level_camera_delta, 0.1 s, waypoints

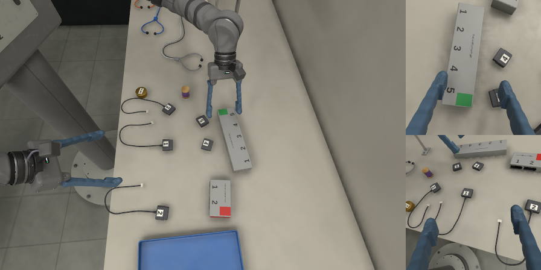R -224 536 207, 62 68 39, 45 10 -89, 124. L 98 617 415, 7 88 -47, -98 -2 -18, 88. Camera 1499, 4 89 46, 100 -4 0

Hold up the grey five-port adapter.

R500500500500500500500 L528507468503499499500
